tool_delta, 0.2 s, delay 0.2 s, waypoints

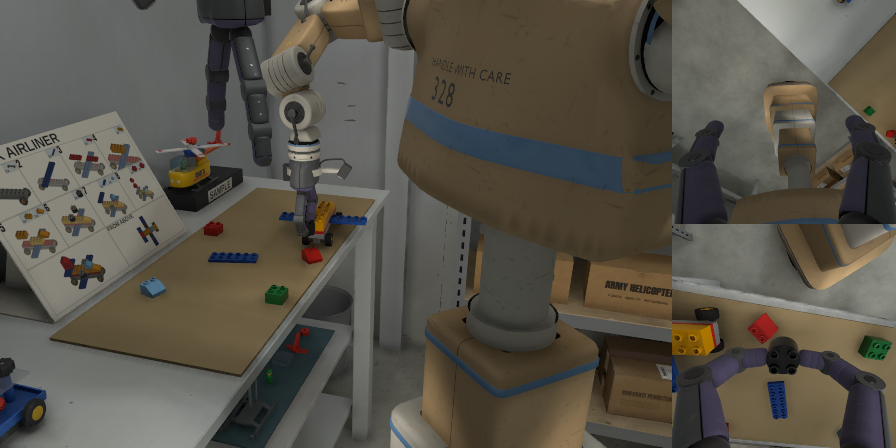R -55 447 1103, 2 100 -1, -17 -1 -99, 26, tips 0 -22 129, 0 20 130. L -92 130 571, 0 100 0, -42 0 91, 126, tips 0 75 146, 0 -74 147. Base. Camera 1326, 0 36 93, 100 0 0

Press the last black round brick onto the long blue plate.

R523383492501498498486t500516491i500475485 L500500500500500500500 B501501500
